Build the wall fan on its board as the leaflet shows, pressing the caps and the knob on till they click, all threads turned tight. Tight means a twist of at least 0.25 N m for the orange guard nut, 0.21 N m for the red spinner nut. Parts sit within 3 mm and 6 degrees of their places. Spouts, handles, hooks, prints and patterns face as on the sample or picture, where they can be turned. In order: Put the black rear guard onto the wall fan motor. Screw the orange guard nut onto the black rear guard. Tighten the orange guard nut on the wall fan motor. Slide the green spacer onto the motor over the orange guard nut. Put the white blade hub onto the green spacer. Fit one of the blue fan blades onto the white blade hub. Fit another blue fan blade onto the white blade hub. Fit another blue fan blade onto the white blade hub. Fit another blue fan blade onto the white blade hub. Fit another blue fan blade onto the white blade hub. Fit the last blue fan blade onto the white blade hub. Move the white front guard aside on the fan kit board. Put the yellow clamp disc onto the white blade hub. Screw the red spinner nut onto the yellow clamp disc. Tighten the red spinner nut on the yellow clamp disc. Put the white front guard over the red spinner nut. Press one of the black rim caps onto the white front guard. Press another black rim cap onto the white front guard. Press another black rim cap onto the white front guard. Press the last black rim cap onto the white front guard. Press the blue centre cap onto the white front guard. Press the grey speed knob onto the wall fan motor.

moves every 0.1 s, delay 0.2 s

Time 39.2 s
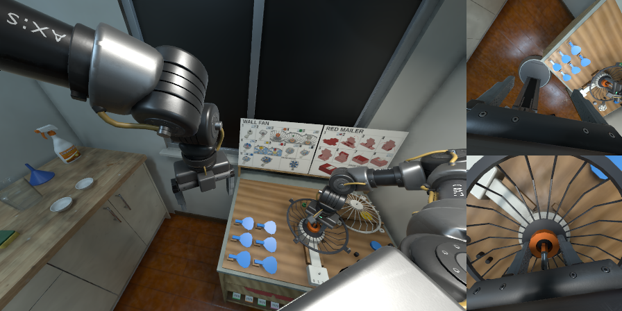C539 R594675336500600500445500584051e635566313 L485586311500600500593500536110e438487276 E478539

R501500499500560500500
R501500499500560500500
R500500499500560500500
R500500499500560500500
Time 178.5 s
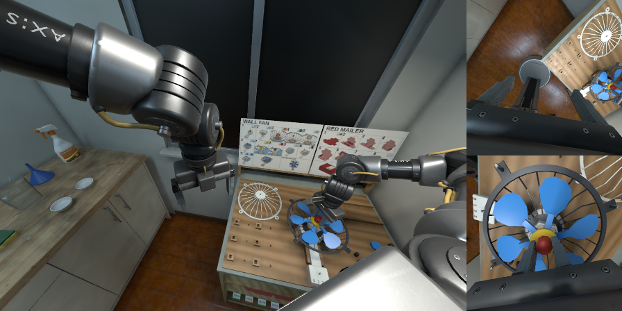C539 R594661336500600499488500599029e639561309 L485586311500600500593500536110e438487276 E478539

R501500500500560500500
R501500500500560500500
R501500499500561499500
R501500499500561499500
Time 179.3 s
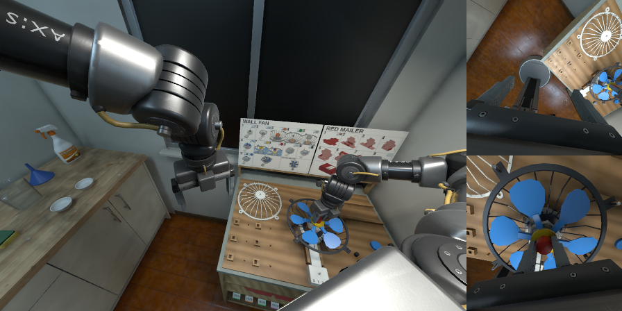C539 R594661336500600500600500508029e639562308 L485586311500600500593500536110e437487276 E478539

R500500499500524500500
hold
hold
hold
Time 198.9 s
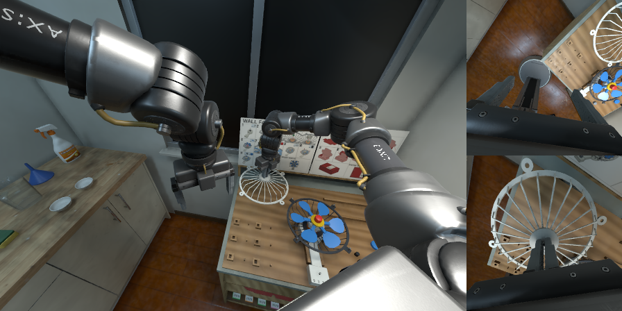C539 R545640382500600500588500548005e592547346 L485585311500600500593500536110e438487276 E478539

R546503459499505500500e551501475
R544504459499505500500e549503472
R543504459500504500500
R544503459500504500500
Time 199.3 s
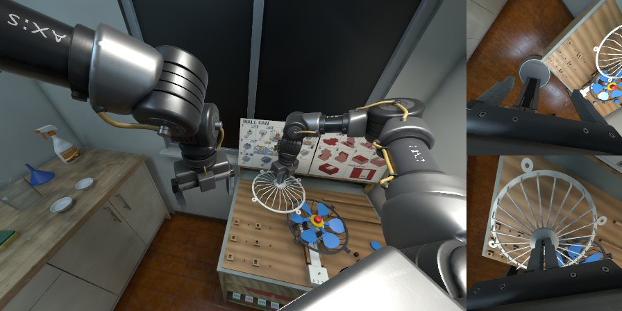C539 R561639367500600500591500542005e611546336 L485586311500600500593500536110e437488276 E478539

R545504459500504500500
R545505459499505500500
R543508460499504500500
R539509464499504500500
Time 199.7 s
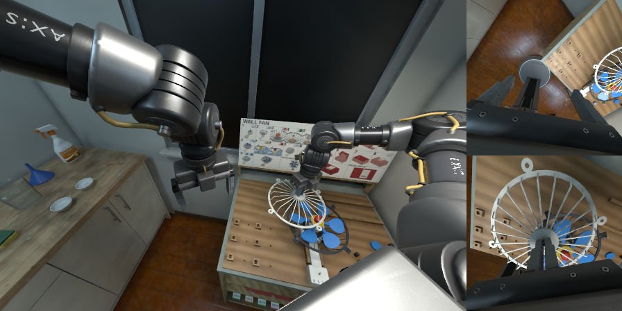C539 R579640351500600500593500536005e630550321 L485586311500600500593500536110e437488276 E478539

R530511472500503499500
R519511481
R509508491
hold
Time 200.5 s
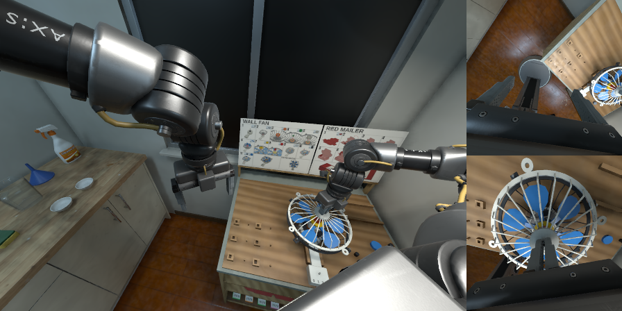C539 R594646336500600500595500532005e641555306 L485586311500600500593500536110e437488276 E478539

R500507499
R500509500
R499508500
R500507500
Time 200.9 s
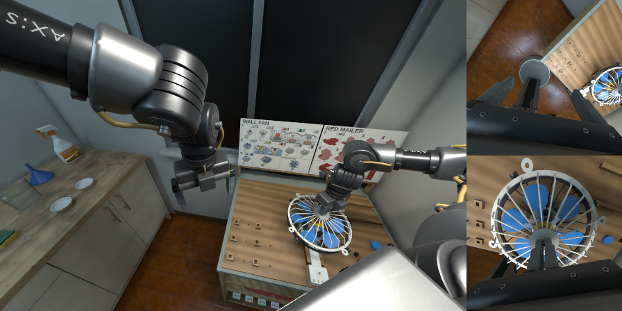C539 R594648336500600500595500532005e640556307 L485586311500600500593500536110e437488276 E478539

R500507500
R500507500
R500506499
R499503499
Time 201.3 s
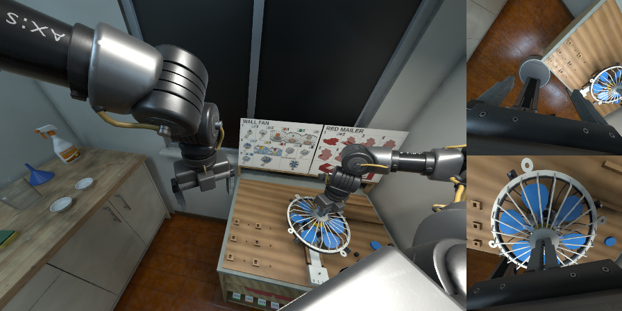C539 R594651336500600500595500532005e640556307 L485586311500600500593500536110e437488276 E478539

hold
hold
R500494500
R500488500
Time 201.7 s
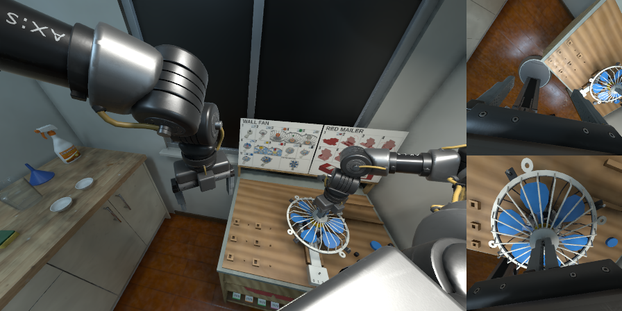C539 R594652336500600500595500532005e640556308 L485586311500600500593500536110e437488276 E478539

R500485500500497500500
R499487500500492500500
R499490500500488500500
R500493500500485500500
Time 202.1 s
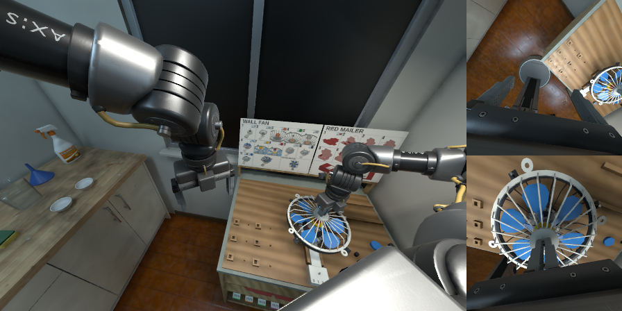C539 R594648336500600500593500536005e641556306 L485586311500600500593500536110e437488276 E478539

R500497500500486500500
R500499500500488500500
R500499499500493500500
R499499500500497500500
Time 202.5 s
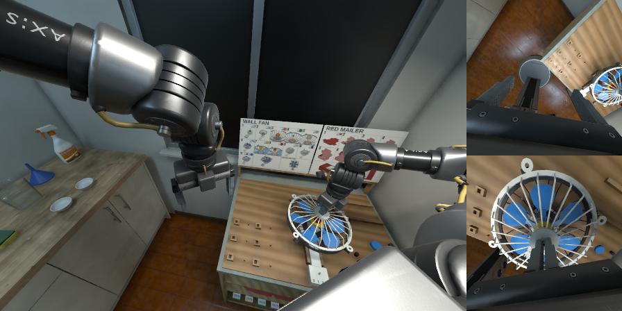C539 R594646336500600500585500552005e641556306 L485586311500600500593500536110e437488276 E478539

hold
hold
R500499499
R501502499
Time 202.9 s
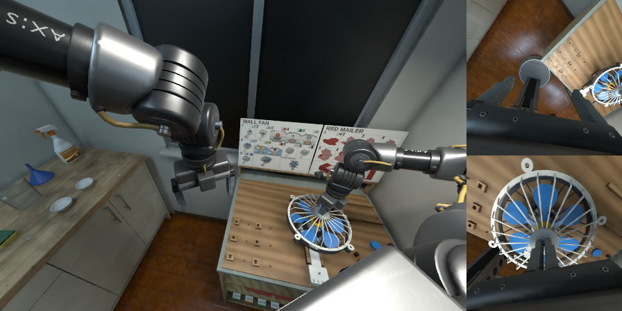C539 R594646336500600500584500555005e641556306 L485586311500600500593500536110e437488276 E478539

R501506499
R501510499500499500500
R500510500
R500510500
R499509500
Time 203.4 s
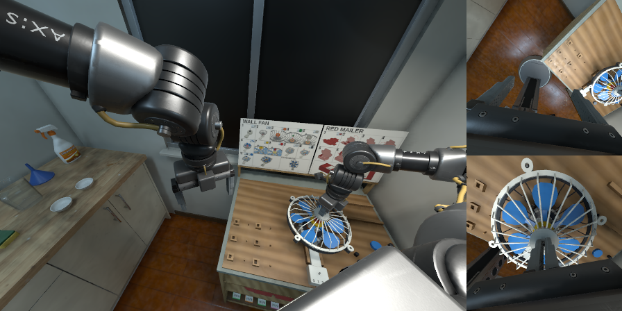C539 R594649336500600500583500555005e641556307 L485586311500600500593500536110e437488276 E478539

R499507499
hold
hold
R500500500
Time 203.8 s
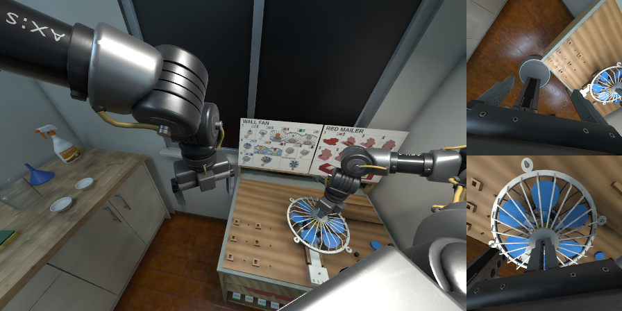C539 R594652336500600500583500555005e640557307 L485586311500600500593500536110e437488276 E478539

hold
R500501500500500500523
hold
hold
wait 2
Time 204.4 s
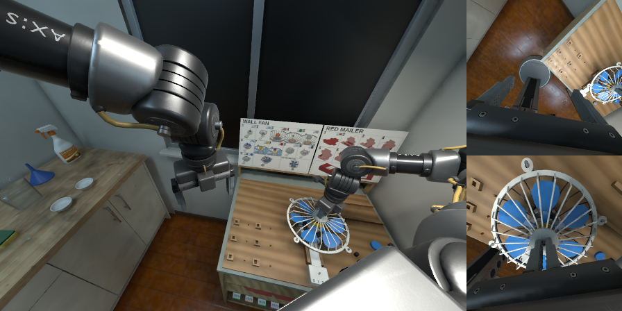C539 R594652336500600500583500555022e640557308 L485586311500600500593500536110e437488276 E478539

hold
R500496499
R500487499
R508481496500501500500
R522481488500503500500
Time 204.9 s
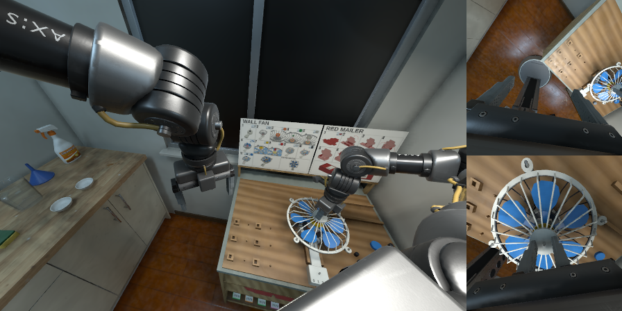C539 R594651336500600500583500555028e640557307 L485586311500600500593500536110e437488276 E478539

R537489480500504500500
R546500474500505500500
R550510472500506500500
R550516472500507500500e517501449
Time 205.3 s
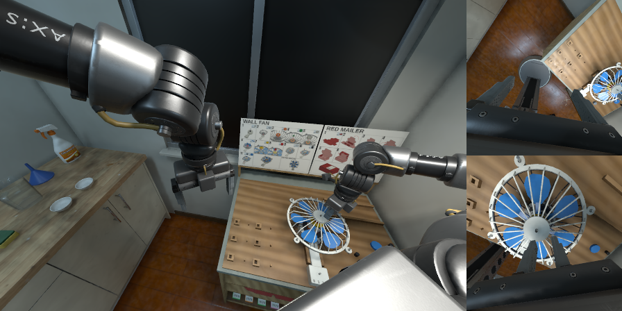C539 R604646331500600500585500552028e648558291 L485586311500600500593500536110e438488276 E478539

R548521475500507499500e513493456
R546526476500507499500e508494464
R540533479500507499500
R535541481500507500500
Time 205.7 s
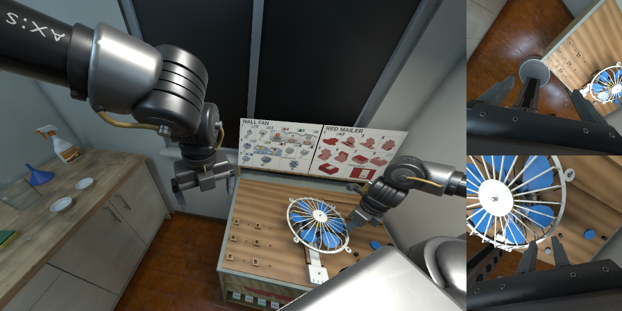C539 R622653321500600500590500544028e653558274 L485586311500600500593500536110e437488276 E478539

R528547485500506500500
R520552489500506500500e496501520
R512547494501505499500e493500533
R506538497501504499500e491502536
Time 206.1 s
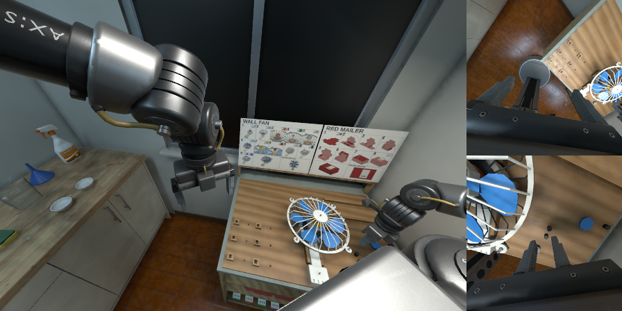C539 R635669314500600499593501536028e653558274 L485586311500600500593500536110e437487277 E478539

R501524499e493502525
hold
hold
hold
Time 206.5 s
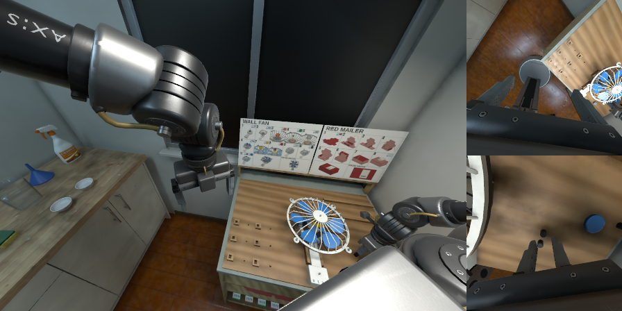C539 R638683312500600500595500532028e651559284 L485586311500600500593500536110e437488276 E478539

R500500500
hold
R499501501
R499507501
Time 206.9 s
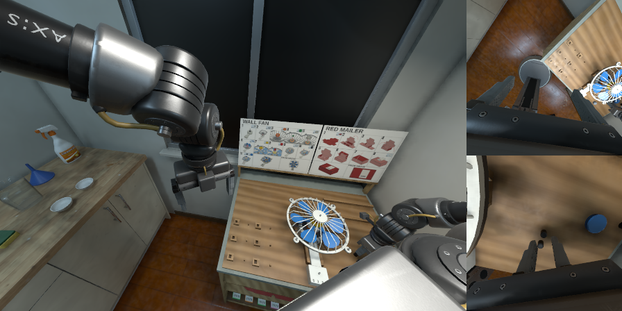C539 R638683313500600500595500532028e650559285 L485586311500600500593500536110e437488277 E478539

R499514501
R500519500499500501500
R499520501
R499518500
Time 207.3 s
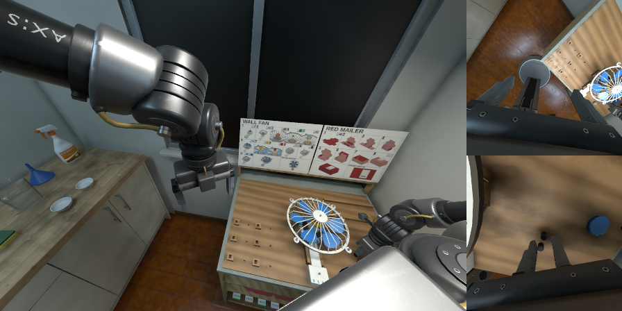C539 R637686313500600500595500532028e649561290 L485586311500600500593500536110e437488277 E478539

R499513500
R500506499
R500502499
hold
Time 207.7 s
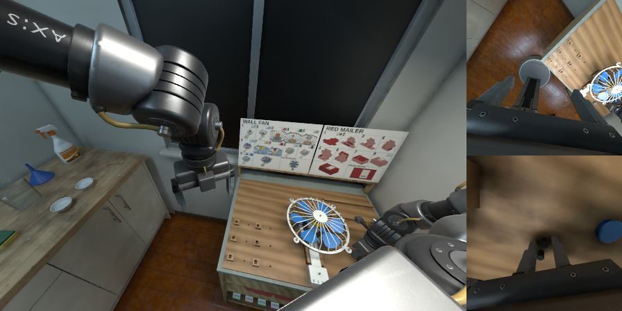C539 R637693313499600499595501532028e646563295 L485586311500600500593500536110e437488276 E478539

hold
hold
R500500500500500500472
hold
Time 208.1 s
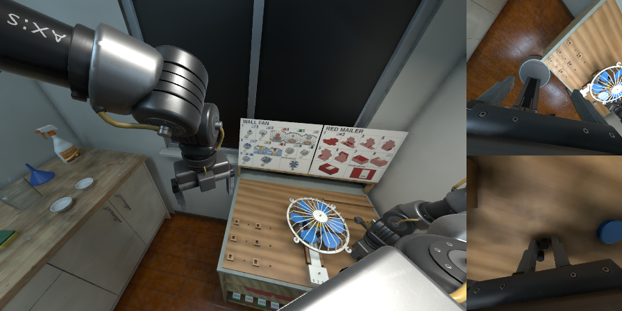C539 R637693313500600499595501532028e646563296 L485586311500600500593500536110e437488277 E478539

hold
hold
hold
hold
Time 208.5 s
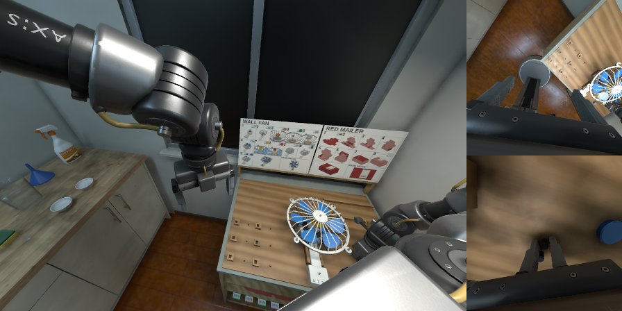C539 R637693313499600499595501532014e646563296 L485586311500600500593500536110e437488276 E478539

R499495500
R499487500
R497475499500498500500
R494463498500496500500e513481469 Le500500500
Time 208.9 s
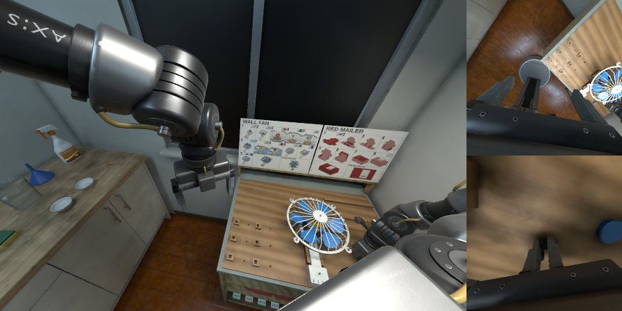C539 R637691313499600499595501532014e647562293 L485586311500600500593500536110e437488276 E478539

R488454497500494500500e513478468
R482450496500492499500e510477470 Le500499500
R473451495500490500500
R468455493500490500500
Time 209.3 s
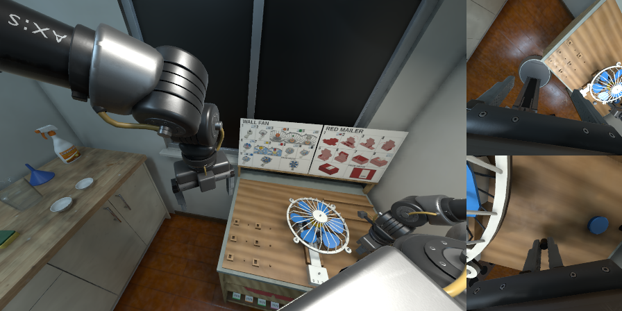C539 R633675312500600500592500539014e651555281 L485586311500600500593500536110e437488277 E478539

R464458493500490500500
R463462492500491500500
R466472492500492500500
R474486494500495500500
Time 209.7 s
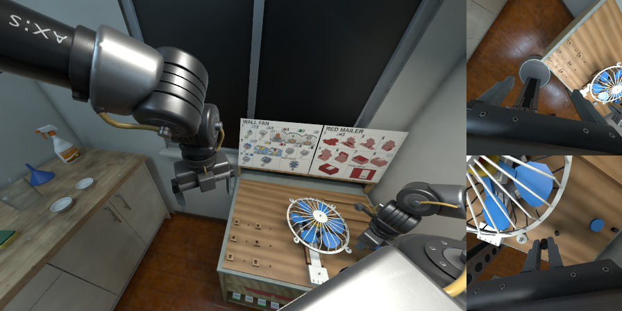C539 R620658309500600500586500550014e653550275 L485586311500600500593500536110e437488277 E478539

R483496496499497500500
R492500499
hold
hold
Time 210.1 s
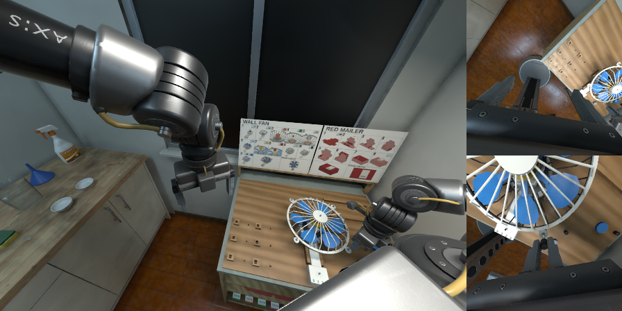C539 R613655308500600500584500555014e653551277 L485586311500600500593500536110e438488276 E478539

hold
R499506499
R500512500
R500515500
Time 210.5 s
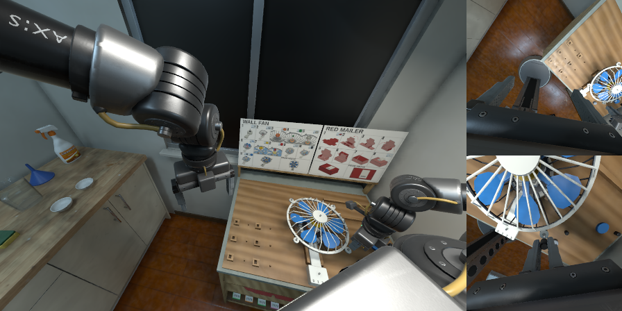C539 R613655308500600500584500555014e652551278 L485586311500600500593500536110e437488277 E478539

R501514501
R500513500
R500511499
R499510499
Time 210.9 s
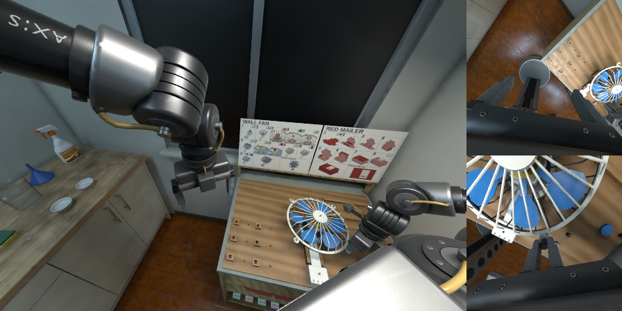C539 R613661308500600500584500555014e652552280 L485587311500600500593500536110e437488276 E478539

R499508500
R499507500
R499508500
R498511501500500501500
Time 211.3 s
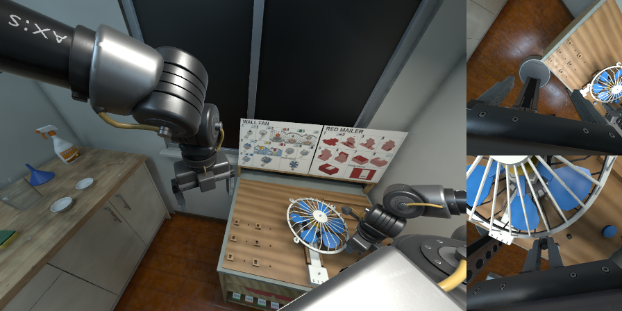C539 R613664308501600500584500555014e651553283 L485587311500600500593500536110e438488277 E478539

R498513501
R497513500
R497511500
R498505500
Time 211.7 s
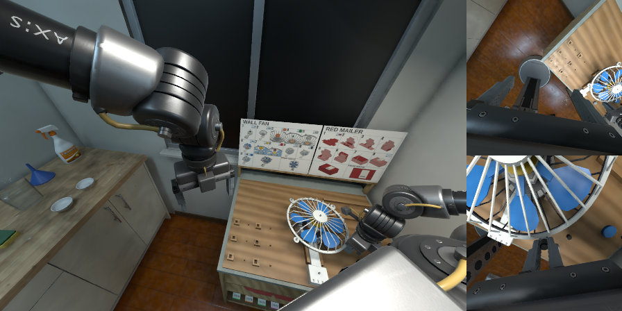C539 R613665309501600501584499555014e651554284 L485587312500600500593500536110e438488277 E478539

R500500499
R500498499
R500496499e502500495
Re501501496
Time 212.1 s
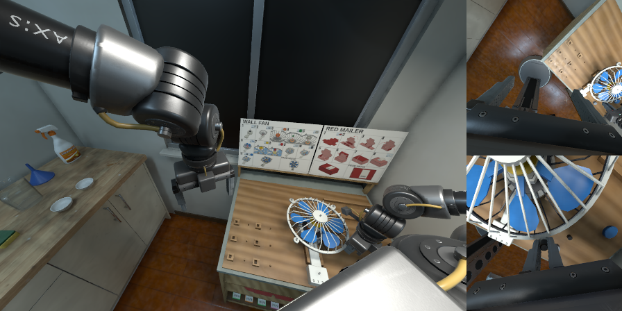C539 R613664308499600500584500555014e651553282 L485586311500600500593500536110e437488276 E478539

hold
hold
hold
hold
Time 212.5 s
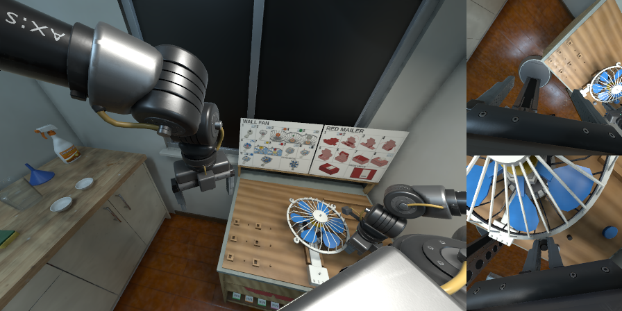C539 R613664308500600500584500555014e651553281 L485586311500600500593500536110e437487276 E478539

R500497499500500500514
hold
hold
hold
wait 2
